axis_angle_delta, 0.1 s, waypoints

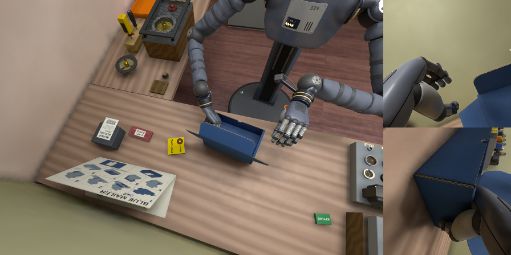R 583 -192 35, 76 -4 -64, 2 100 -3, 4, tips 14 38 123, 20 57 125, 4 57 124, -13 56 121, -28 55 109. L 592 67 296, 76 -17 -62, -64 -8 -76, 37, tips 15 -21 124, 21 -73 125, 4 -73 125, -12 -73 122, -27 -75 109. Base. Camera 885 -24 929, -30 -27 -91, -44 89 -11

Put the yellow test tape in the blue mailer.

right position: 0.0 -0.1 -0.3; rotation: -0.40 0.20 0.90 0.1; gripper: 0.0; thumb: 0.3 2.8 -1.4; index: 0.0 -1.7 -0.7; middle: 0.0 -0.6 -0.3; ring: 0.1 -0.4 -0.2; little: 0.0 0.0 0.0
left position: 0.1 0.0 -0.1; rotation: 0.50 -0.86 0.05 0.6; gripper: 3.7; thumb: 0.0 0.0 0.0; index: 0.0 0.0 0.0; middle: 0.0 0.0 0.0; ring: -0.1 0.0 0.0; little: 0.0 0.0 0.0
base: 3.0 0.0 1.2
